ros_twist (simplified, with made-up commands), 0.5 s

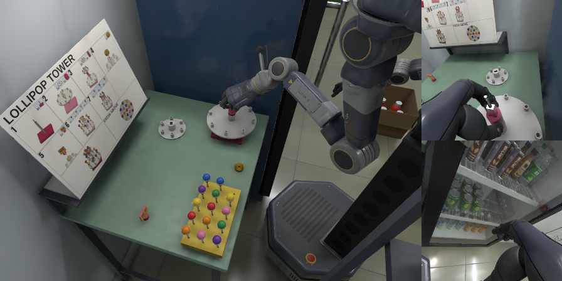R 201 -199 811, 0 0 -100, 100 0 0, 96, tips 15 -12 123, 21 106 124, 4 106 125, -13 107 122, -28 104 102. L 417 253 937, 35 -16 -92, -42 -91 0, 25, tips 15 -26 125, 24 -65 126, 6 -66 126, -10 -43 56, -22 -42 51. Base. Camera -102 799 1652, 48 -41 -78, -66 -75 -1

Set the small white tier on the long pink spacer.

right_twist: {linear: {x: -0.001, y: 0.000, z: 0.000}, angular: {x: 0.00, y: 0.00, z: 0.00}}
right_gripper: {position: 0.096}
right_thumb: {thumb_x: 0.000, thumb_y: 0.000, thumb_z: 0.000}
right_index: {index_x: 0.000, index_y: 0.000, index_z: 0.000}
right_middle: {middle_x: 0.000, middle_y: 0.000, middle_z: 0.000}
right_ring: {ring_x: 0.000, ring_y: 0.000, ring_z: 0.000}
right_little: {little_x: 0.000, little_y: 0.000, little_z: 0.000}
left_twist: {linear: {x: -0.017, y: 0.127, z: 0.009}, angular: {x: -0.01, y: -0.01, z: -0.05}}
left_gripper: {position: 0.040}
left_thumb: {thumb_x: 0.000, thumb_y: 0.012, thumb_z: 0.000}
left_index: {index_x: 0.000, index_y: -0.016, index_z: 0.000}
left_middle: {middle_x: 0.000, middle_y: -0.013, middle_z: 0.000}
left_ring: {ring_x: 0.000, ring_y: 0.003, ring_z: 0.014}
left_little: {little_x: 0.000, little_y: 0.004, little_z: 0.012}
cmd_vel: {linear: {x: 0.000, y: 0.000}, angular: {z: 0.000}}
